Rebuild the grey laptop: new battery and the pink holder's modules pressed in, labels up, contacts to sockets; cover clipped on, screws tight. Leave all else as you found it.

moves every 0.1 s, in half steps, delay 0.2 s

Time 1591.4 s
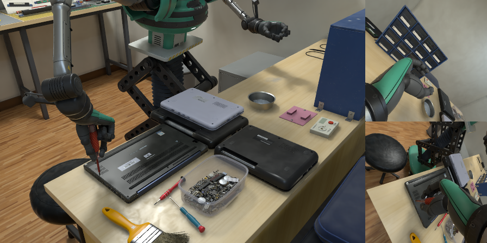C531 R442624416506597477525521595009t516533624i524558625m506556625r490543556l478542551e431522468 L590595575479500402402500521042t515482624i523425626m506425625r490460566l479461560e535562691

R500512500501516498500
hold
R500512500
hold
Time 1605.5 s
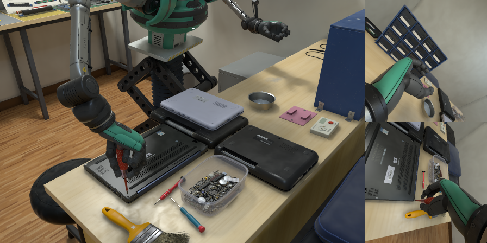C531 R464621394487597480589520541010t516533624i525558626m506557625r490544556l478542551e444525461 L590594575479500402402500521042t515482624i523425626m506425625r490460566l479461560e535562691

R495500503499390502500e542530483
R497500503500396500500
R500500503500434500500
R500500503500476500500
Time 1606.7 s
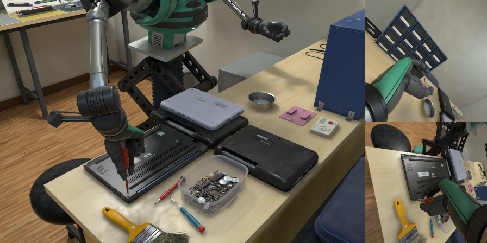C531 R464621395512597478505521598010t516533624i525558626m506557625r490544556l478542551e453535456 L590595575479500402402500521042t515482624i523425626m506425625r490460566l479461560e535562691

hold
R497498500500454500500
R494500501499408502500t502516494i497490496m500495497
R494500501499390502500
R497498500497388500500
R496498499497388500500
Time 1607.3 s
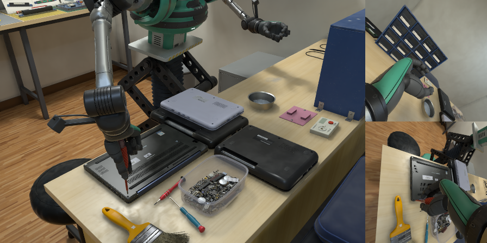C531 R463621395518597483474521594010t516533624i525558625m506556625r490544556l478542551e455535455 L590594575479500402402500521042t515482624i523425626m506425625r490460566l479461560e535562691

R497498500497396500500e501458508
R497498500500434500500
hold
hold
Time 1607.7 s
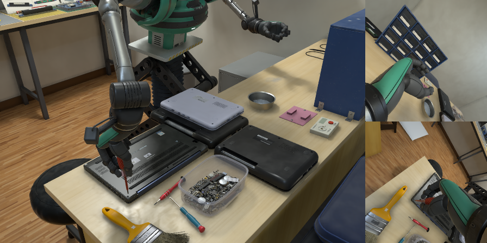C531 R463621396525597500414522547010t516533624i524558625m506556625r490544556l478542551e456527457 L590594575479500402402500521042t515482624i523425626m506425625r490460566l479461560e535562691

hold
R501500498497456500500
R500498497497410500500
R499496494497390500500
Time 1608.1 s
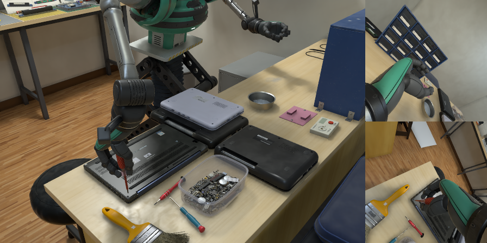C531 R463621396525597503410522537010t516533624i524558625m506556625r490544556l478542551e456526457 L590595575479500402402500521042t515482624i523425626m506425625r490460566l479461560e535562691

R499498494497388500500
R499500494497388500500e474462523
R501500496497396497500
R501498498498436499500
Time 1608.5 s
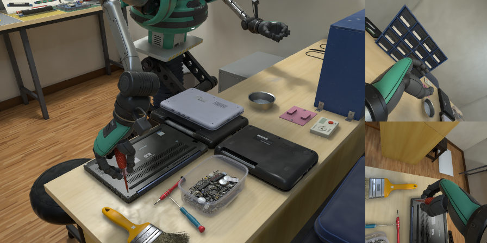C531 R462621395517597518408522468010t516533624i524558625m506556625r490544556l478542551e452519461 L590595575479500402402500521042t515482624i523425626m506425625r490460566l479461560e535562691

R502500501497476500500
R500500500
hold
hold
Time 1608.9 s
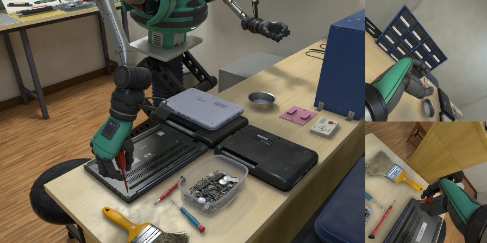C531 R462621395507597523435522428010t516533624i524558625m506556625r490544556l478542551e448515464 L590594575479500402402500521042t515482624i523425626m506425625r490460566l479461560e535562691

R498506499
R500514497
R500512497
hold
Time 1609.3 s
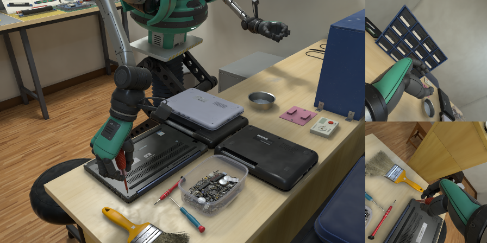C531 R462621395507597523434522428010t516533624i524558625m506556625r490544556l478542551e448515463 L590594575479500402402500521042t515482624i523425626m506425625r490460566l479461560e535562691

R500502500
hold
R500502500
hold
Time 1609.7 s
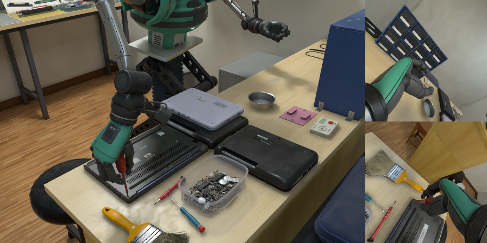C531 R462623395507597523434522428010t516533624i524558625m506556625r490544556l478542551e448516463 L590595575479500402402500521042t515482624i523425626m506425625r490460566l479461560e535562691

hold
R500500500501502498500
R499502502501516498500
R500504503502532501500
R501504506502548501500
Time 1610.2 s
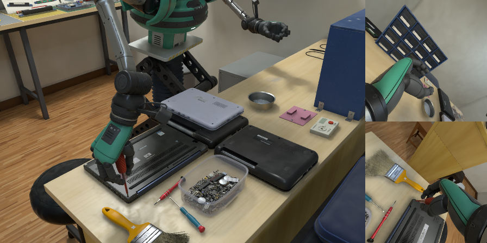C531 R462623395507597523434522428010t516533624i524558625m506556625r490544556l478542551e448517463 L590595575479500402402500521042t515482624i523425626m506425625r490460566l479461560e535562691

R501506506502562501500
R498506506502576501500
R498504506502586501500
R498504506502588501500
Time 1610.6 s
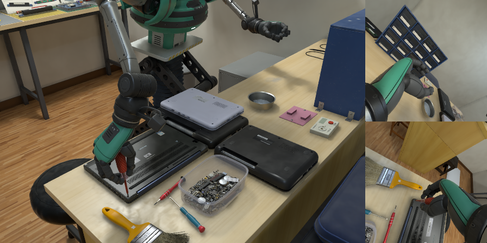C531 R462623395514597519414522453010t516533624i524558625m506556625r490544556l478542551e450519461 L590595575479500402402500521042t515482624i523425626m506425625r490460566l479461560e535562691

R501506506503584500500
R501504506501574498500
R499504504501558498500
R499504502502534501500
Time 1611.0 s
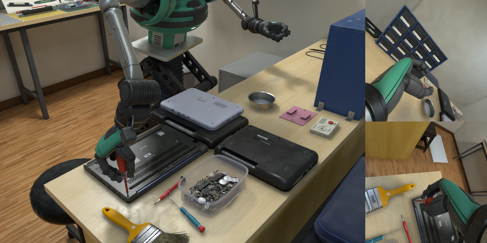C531 R463624396522597508403521511010t516533624i524558625m506556624r490544556l478542551e454525458 L590595575479500402402500521042t515482624i523425626m506425625r490460566l479461560e535562691

hold
hold
R499504502501502498500
R499504502501516498500
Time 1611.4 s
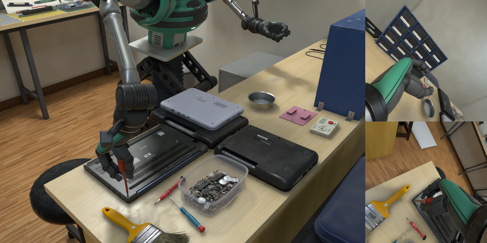C531 R463623396523597501410521537010t516533624i524558625m506556624r490544556l478542551e455528457 L590595575479500402402500521042t515482624i523425626m506425625r490460566l479461560e535562691

R499506502500532500500
R500506503502548501500
R500504503502562501500
R500504503502576501500
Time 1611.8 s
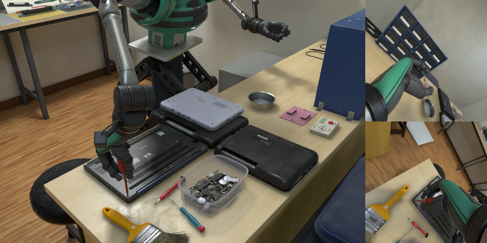C531 R463624396524597499414522547010t516533624i524558625m506556624r490544556l478542551e455530456 L590594575479500402402500521042t515482624i523425626m506425625r490460566l479461560e535562691

R500506503501584498500
R500506503501588498500
R502504501503586500500
R502504501503574500500
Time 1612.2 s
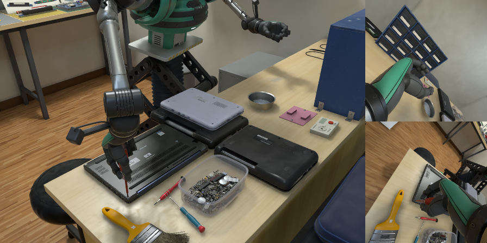C531 R463624396520597487449521583010t515533624i524558625m506556624r490544556l478542551e456534455 L590595575479500402402500521042t515482624i523425626m506425625r490460566l479461560e535562691

R502504501502558501500
R500504503500534500500
hold
hold
